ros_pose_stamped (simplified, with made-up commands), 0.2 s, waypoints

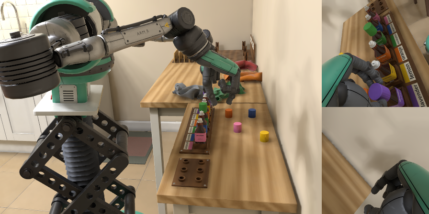R 404 -329 253, 0 1 -100, 100 0 0, 11, tips 15 29 124, 15 65 126, 6 44 74, -10 40 66, -21 39 60. L 489 203 113, -1 0 -100, 10 100 0, 24, tips 15 -26 124, 24 -65 125, 6 -65 125, -9 -40 64, -22 -39 58. Camera 199 -1050 524, 7 93 -35, 99 -10 -7
right_pose: {position: {x: 0.4039, y: -0.3294, z: 0.2534}, orientation: {x: -0.708, y: -0.706, z: -0.002, w: 0.002}}
right_gripper: {position: 0.0108}
right_thumb: {thumb_x: 0.0153, thumb_y: 0.0288, thumb_z: 0.1243}
right_index: {index_x: 0.0153, index_y: 0.0655, index_z: 0.1257}
right_middle: {middle_x: 0.0062, middle_y: 0.0436, middle_z: 0.0740}
right_ring: {ring_x: -0.0101, ring_y: 0.0402, ring_z: 0.0659}
right_little: {little_x: -0.0212, little_y: 0.0388, little_z: 0.0596}
left_pose: {position: {x: 0.4893, y: 0.2030, z: 0.1133}, orientation: {x: -0.048, y: -0.999, z: 0.001, w: 0.005}}
left_gripper: {position: 0.0239}
left_thumb: {thumb_x: 0.0152, thumb_y: -0.0263, thumb_z: 0.1244}
left_index: {index_x: 0.0241, index_y: -0.0648, index_z: 0.1253}
left_middle: {middle_x: 0.0060, middle_y: -0.0655, middle_z: 0.1248}
left_ring: {ring_x: -0.0095, ring_y: -0.0404, ring_z: 0.0635}
left_little: {little_x: -0.0216, little_y: -0.0393, little_z: 0.0576}

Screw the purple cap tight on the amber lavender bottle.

right_pose: {position: {x: 0.4038, y: -0.3296, z: 0.2531}, orientation: {x: -0.708, y: -0.706, z: -0.002, w: 0.002}}
right_gripper: {position: 0.0101}
right_thumb: {thumb_x: 0.0152, thumb_y: 0.0289, thumb_z: 0.1243}
right_index: {index_x: 0.0147, index_y: 0.0652, index_z: 0.1249}
right_middle: {middle_x: 0.0061, middle_y: 0.0437, middle_z: 0.0741}
right_ring: {ring_x: -0.0101, ring_y: 0.0402, ring_z: 0.0661}
right_little: {little_x: -0.0208, little_y: 0.0388, little_z: 0.0596}
left_pose: {position: {x: 0.4894, y: 0.2028, z: 0.1125}, orientation: {x: -0.222, y: -0.975, z: 0.000, w: 0.005}}
left_gripper: {position: 0.0196}
left_thumb: {thumb_x: 0.0137, thumb_y: -0.0286, thumb_z: 0.1242}
left_index: {index_x: 0.0238, index_y: -0.0625, index_z: 0.1255}
left_middle: {middle_x: 0.0060, middle_y: -0.0646, middle_z: 0.1245}
left_ring: {ring_x: -0.0095, ring_y: -0.0404, ring_z: 0.0640}
left_little: {little_x: -0.0215, little_y: -0.0393, little_z: 0.0580}
